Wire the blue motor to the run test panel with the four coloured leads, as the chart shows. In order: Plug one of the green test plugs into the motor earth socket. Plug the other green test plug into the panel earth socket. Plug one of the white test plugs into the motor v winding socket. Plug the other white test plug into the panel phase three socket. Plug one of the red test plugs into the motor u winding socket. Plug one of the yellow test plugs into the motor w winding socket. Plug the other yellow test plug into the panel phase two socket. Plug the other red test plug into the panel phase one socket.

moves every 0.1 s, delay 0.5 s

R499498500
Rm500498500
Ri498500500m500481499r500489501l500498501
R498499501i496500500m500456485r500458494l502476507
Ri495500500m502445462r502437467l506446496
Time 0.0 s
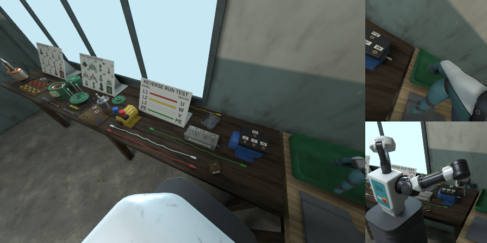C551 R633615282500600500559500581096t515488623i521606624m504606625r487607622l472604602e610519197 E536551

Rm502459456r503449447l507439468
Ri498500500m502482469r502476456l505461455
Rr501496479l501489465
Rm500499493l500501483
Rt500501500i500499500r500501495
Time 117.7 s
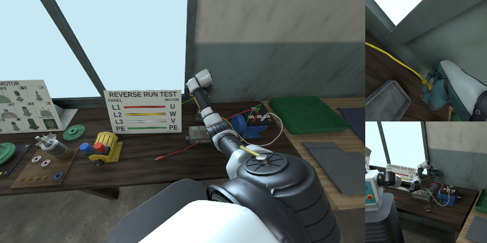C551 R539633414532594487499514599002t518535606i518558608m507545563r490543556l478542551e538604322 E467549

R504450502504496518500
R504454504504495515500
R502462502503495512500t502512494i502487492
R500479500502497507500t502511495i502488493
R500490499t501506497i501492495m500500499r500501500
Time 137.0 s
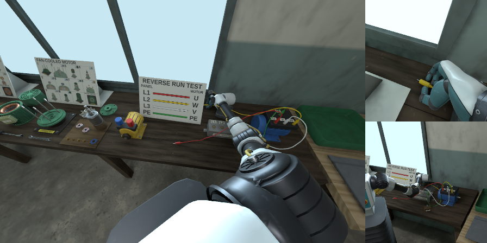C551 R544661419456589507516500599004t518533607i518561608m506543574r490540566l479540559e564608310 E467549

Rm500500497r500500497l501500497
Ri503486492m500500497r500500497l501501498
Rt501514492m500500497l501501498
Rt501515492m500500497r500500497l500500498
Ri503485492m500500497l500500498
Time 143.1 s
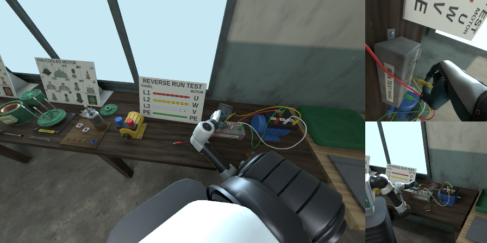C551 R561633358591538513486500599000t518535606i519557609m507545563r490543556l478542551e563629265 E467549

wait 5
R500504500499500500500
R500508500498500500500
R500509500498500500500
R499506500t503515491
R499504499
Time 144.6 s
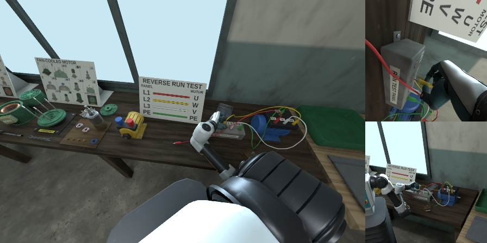C551 R561637358591539512486502599001t518535606i519557609m507545563r490543556l478542551e563630264 E467549

hold
R499504498
R499507497t504522487i504479484
R499511496t504524485i505477482
R500512496t504524484
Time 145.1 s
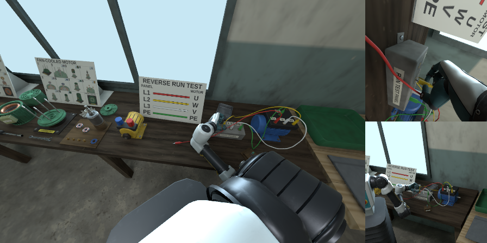C551 R561639359591539512486501599001t518535606i519557609m507545563r490543556l478542551e562630264 E467549

R500514496
R501514496t504524484
R501515495
R502516495
R502515495
R502512495i506475481
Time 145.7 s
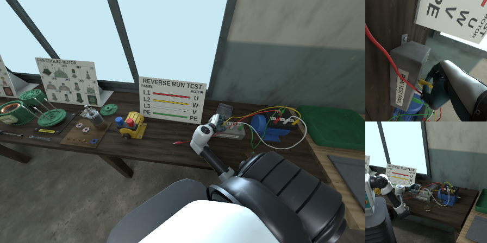C551 R561641358591539513486501599000t517536606i518557609m507545563r490543556l478542551e562630263 E467549

R502507498t507516490i505481486m500500502r500499502l500499501
R501502501t506503499i502494495m500499507r500499503l500499503
R501500502t505494501i500504498m500500508r500498508l501498504
R501499502t504493502i499506499m500499504r500499505l501498507
R500494501t503493502i499507500m500500505
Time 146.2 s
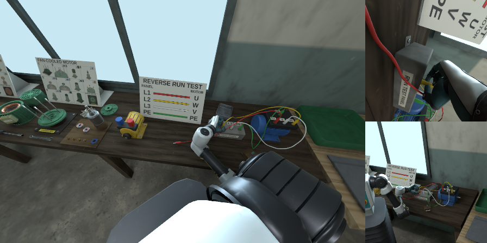C551 R561643358591538514486499599000t513538605i518559609m507545563r490543556l478542551e562630262 E467549

R499489500t501495501i499503501m500499504r500500502
R498490500t500499500
Ri500499500r500500502
Rr500500502
hold
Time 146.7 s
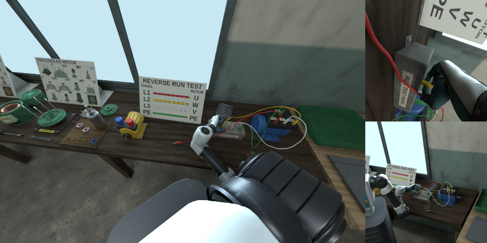C551 R561643358591539512486501599005t517533606i518561607m507544570r490540563l479540556e562630263 E467549

hold
R492495499
R485491498500500501500
R475486497500501504500
R470483496500501507500
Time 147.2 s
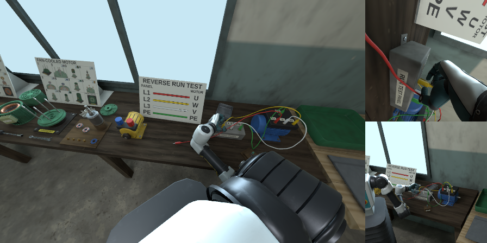C551 R561641358591539512486502599009t518530607i518564608m507543574r490540566l479539559e562630263 E467549

R470483497500501513500
R475488497500501517500
R481493498500501519500
R485497498499501520500
R488499498498501520500
R488500498498501520500
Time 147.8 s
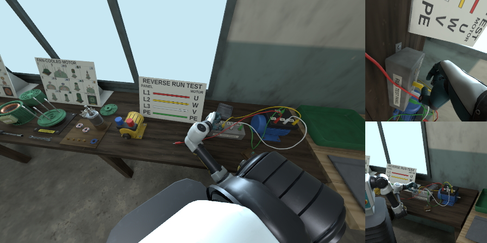C551 R551636357589545511487501599009t518530607i518564608m507543574r490540566l479539559e549634264 E467549

R487501497497500520500
R485500496497499519500
R484500496496498519500
R482501495496499519500
R482502495495499520500
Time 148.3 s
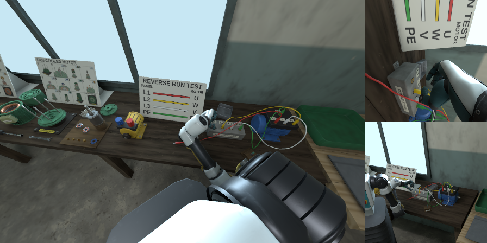C551 R543635357570571509489498599009t518530607i518564608m507543574r490540566l479539559e549633268 E467549

R481503494495499520500
R482504494496500519500
R481507494496501519500
R478508492496501520500
R476507490497500520500
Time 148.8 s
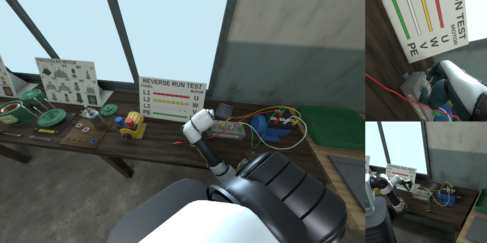C551 R534637355543590505487500599009t518530607i518564608m507543574r490540566l479539559e556631272 E467549

R474507488498500520500
R473506487499500520500
R472505486499500520500
R472504485499499520500
R471505484499500520500
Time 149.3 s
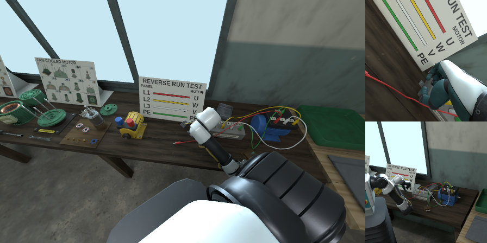C551 R525640352515599499487503599009t518530607i518564608m507543574r490540566l479539559e566627273 E467549

R472508484499500519500
R475513487499501515500
R480516491499500509500
R487512496499500504500
hold
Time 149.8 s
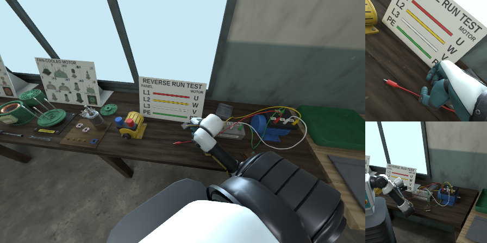C551 R511643346482598496486501599009t518530607i518564608m507543574r490540566l479539559e572625266 E467549

hold
hold
R499499499
hold
hold
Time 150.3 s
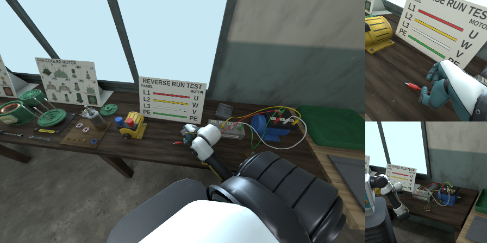C551 R500649340462592494486500599009t518530607i518564608m507543574r490540566l479539559e565629255 E467549

R494510499
R489521498
R486527497500501500500
R486524498
R489521499
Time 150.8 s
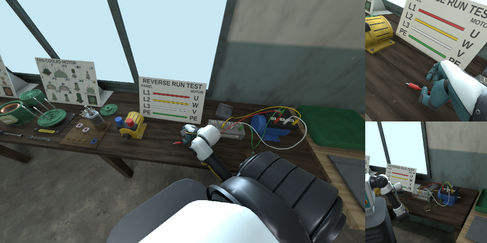C551 R500650340462592494486500599009t518530607i518564608m507543574r490540566l479539559e565629254 E467549

R492517499
R495510499
hold
hold
R498502500500500500500t500504500i501495500
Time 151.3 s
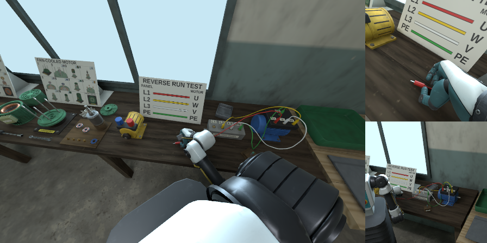C551 R495660340461592495487500599009t518530607i518564608m507543574r490540566l479539559e552632247 E467549

hold
hold
Rt499502501i500496501
Rt499502501i500496501
R500502499t499498500i499500500
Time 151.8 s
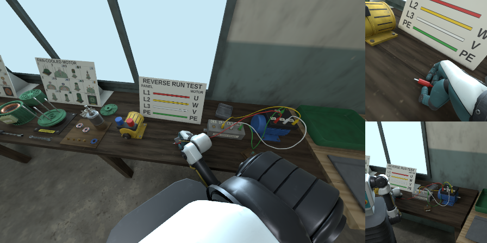C551 R494663340461592495487500599008t518530606i518564608m507543574r490540566l479539559e550633247 E467549

Rt500504497i501496497m500501499r500500499l500500499
Rt501510495i502491494m500500497r500500497l500500497
Rt501514493i503487492
Rt501512494i502488493m500500497r500500497
Rt501513494i503487494m500500497r500500497l501501498
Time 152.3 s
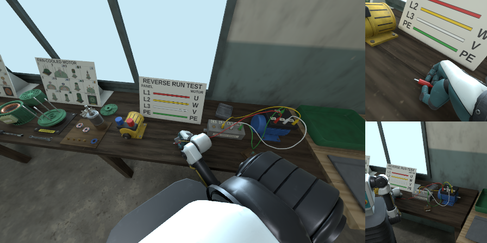C551 R493663340461592495487499599002t518533606i518558608m507543574r490540566l479539559e550633247 E467549

Rm500500497l501501498
Rm500500497r500500497l501501498
Rt501513493m500500497r500500497l500500498
R500500500
R502497500m500500497r499501497l500500498
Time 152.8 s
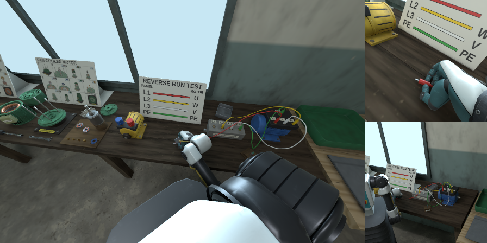C551 R494663340461592495487500599000t519535605i520557606m507543570r490540562l479540556e550633246 E467549

R506490502500500499500
R512481504501500498500t501512494i503489494m500501498l500501498
R519473508502499494500t500507496i501493496m500501498r500501499
R527470512503498487500t500505497i499494497l500501499
R531473516503498482500m500501499r500502499
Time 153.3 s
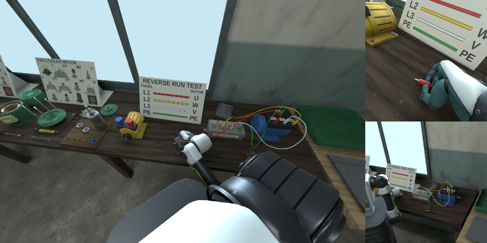C551 R494663340461592495487500599000t518535605i519557607m507543566r490540558l479540553e551633247 E467549

R530480518504498480500t502506497
R529486518504498479500
R528488517504499479500
R526488517503500479500
R525486516503500479500
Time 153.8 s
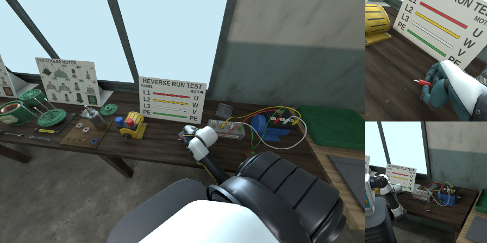C551 R505652344475597498485498599001t517535606i519557607m507545563r490542556l478542551e562630256 E467549

R520483515503500478500
R512480513504500478500
R505480509504501479500
R505482506504502479500t501508496i502492496
R510486504504502479500t501510495i502491495
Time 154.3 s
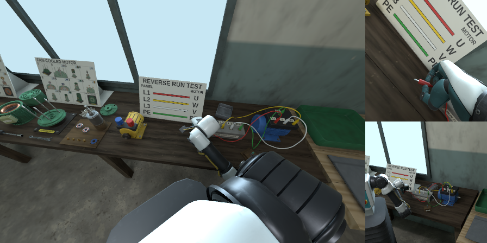C551 R520646353509600503483498598001t518535606i519557607m507545563r490543556l478542551e563629267 E467549

R516489504504502478500t501509496i502492496
R520491503504502479500t501507497i501494497
R521491502504502479500t501506497i500495497
R522490502504501479500
R520490502503501479500
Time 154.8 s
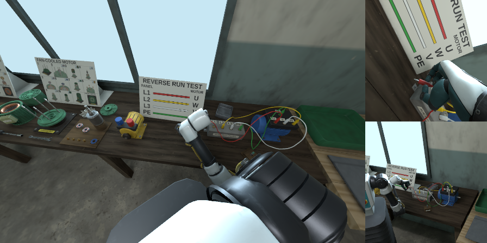C551 R526638357540591508484498599001t518535606i519557607m507545563r490543556l478542551e547633270 E467549

R519490501502501479500
R518491501502501479500
R516492501502501478500
R514496500502501478500
R511502500502500481500
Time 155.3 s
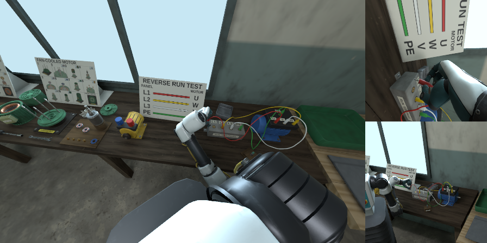C551 R539633359572569512486497599001t518535606i519557607m507545563r490543556l478542551e542634269 E467549

R507511499501500486500
R504513499501500492500
R501508499500500497500
hold
hold
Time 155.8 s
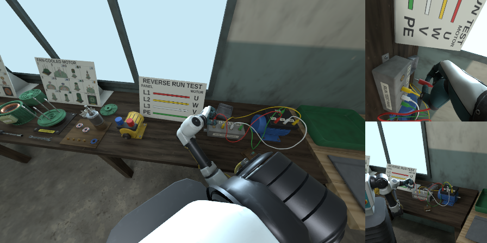C551 R547630360591540513486499599001t518535606i519557607m507545563r490543556l478542551e544634267 E467549

hold
hold
hold
hold
R500503499502500500500
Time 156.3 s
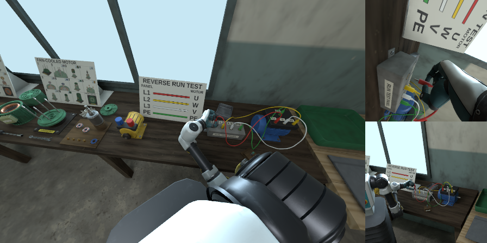C551 R548633360593533513486500599001t518535606i519557607m507545563r490543556l478542551e545634265 E467549

R500508500
R500509499502500499500
R499506500
R499504499
R499504500
R500504499
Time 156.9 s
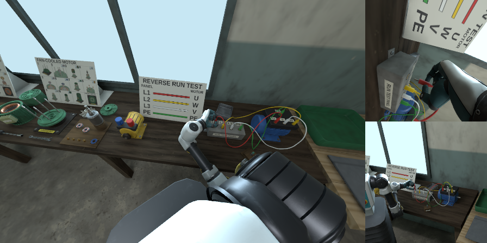C551 R548633360593533513486499599001t518535606i519557607m507545563r490543556l478542551e545634264 E467549

R500504499
hold
R499501500
hold
Ri501493497
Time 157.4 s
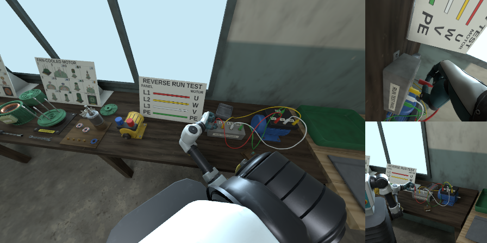C551 R548637360594532514486498599001t518535606i519557607m507545563r490543556l478542551e545634263 E467549

Rt501508496i501492496
R500501499t502513493i503487493m500500501
R500505498t503519488i504482488
R500509497t504522486i505481486
R499511497i505480486
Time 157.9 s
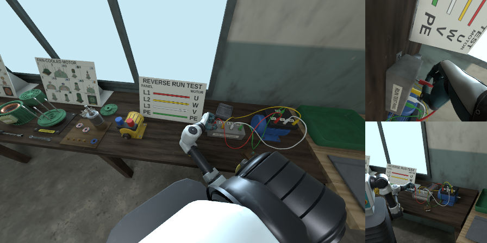C551 R549639360594532514486498599001t518535606i519557607m507545563r490543556l478542551e545634263 E467549

R499512496m500500499
R500514496i505479485
R500514496
R500515496
R500515495
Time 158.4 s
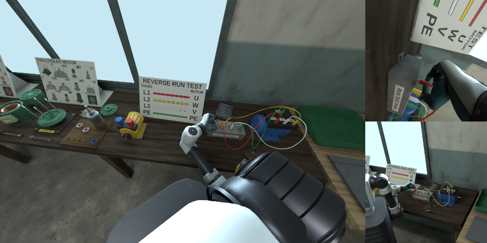C551 R549640360594532514486497599000t518536605i519557607m507545563r490543556l478542551e546634262 E467549

hold
R500510496t504511494i503487493
R500502499t500499500i500499500
R500499501498500500500t501497500i500501500
R500497502t501495501i500503500
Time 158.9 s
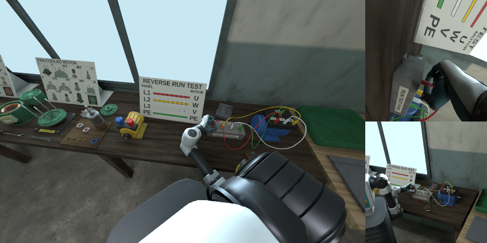C551 R549642360594532515486496599000t515537605i518558608m507545563r490543556l478542551e546634262 E467549

R500494502500500501500t501494502i499505499m500499503r500499502l500499501
R499489501500500503500t502494502m500499506r500497503l501497503
R499488500500500504500r500498506l501498505
Rt502500500m500500506r500499504l500499503
Rm500500506l500500502
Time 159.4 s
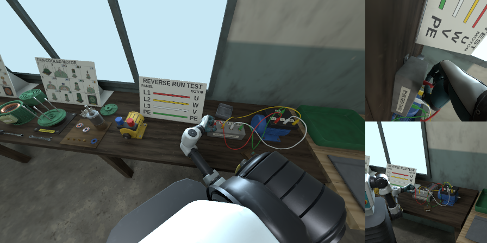C551 R549643360593533514486497599002t514535604i518560608m507545563r490543556l478542551e546634262 E467549

Ri500499500r500500502l500500502
hold
R498498500r500500502
R493494499m499500501r500500502l501500502
R486488498499500500500r500500502
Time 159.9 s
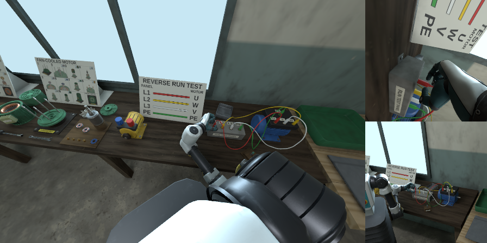C551 R548640360592537514486497599010t517529606i518564608m507544570r490541561l478539555e546634263 E467549

R480478499498501502500r500500502
R479468502496503504500r500500502l500500501
R484456507492505507500l500500501
R488450510488507509500
R480451504486508508500
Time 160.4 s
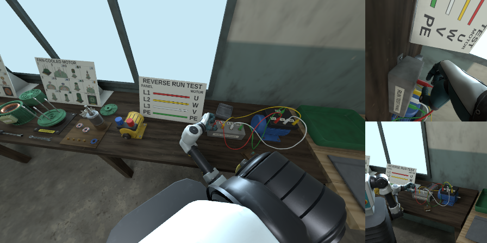C551 R548640360592537514486497599008t517530606i518564608m507544574r490540564l478539557e545634263 E467549

R469457494486508506500
R466469485489506503500
R473478483492504501500
R486489488
hold
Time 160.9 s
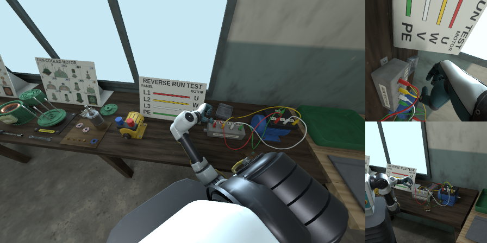C551 R540622362588547502493508599008t517530606i518564608m506544574r490540566l479539559e528632280 E467549

R501498498500501500500
hold
hold
hold
hold
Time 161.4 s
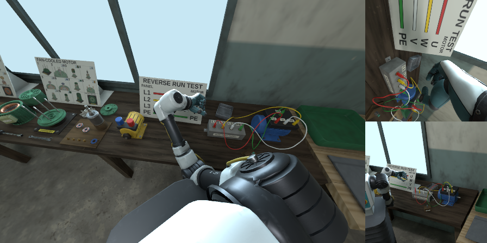C551 R528611357586549489500522597008t517530606i518564608m506544574r490540566l479539560e512628285 E467549

hold
hold
hold
hold
hold
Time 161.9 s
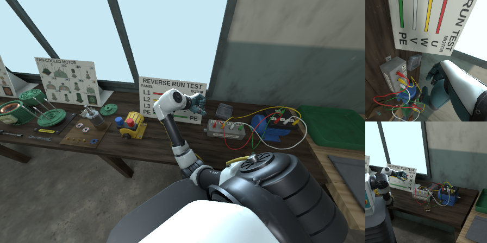C551 R528611356586549488501522597008t517530606i518564608m506544574r490540566l479539560e511628285 E467549

hold
hold
hold
hold
hold
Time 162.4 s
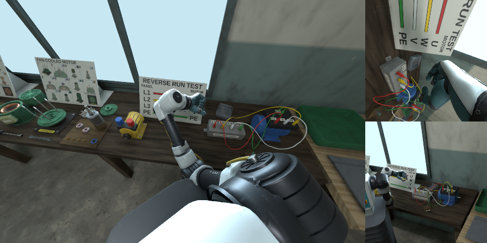C551 R528611356586549488501522597008t517530606i518564608m506544574r490540566l479539560e511628285 E467549

hold
hold
hold
hold
hold
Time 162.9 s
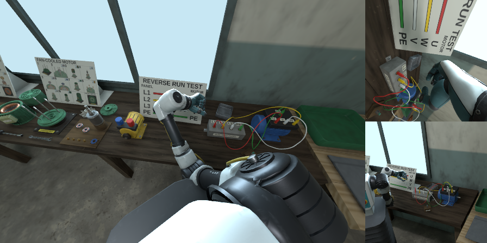C551 R528611356586549488501522597008t517530606i518564608m506544574r490540566l479539560e512628285 E467549

done
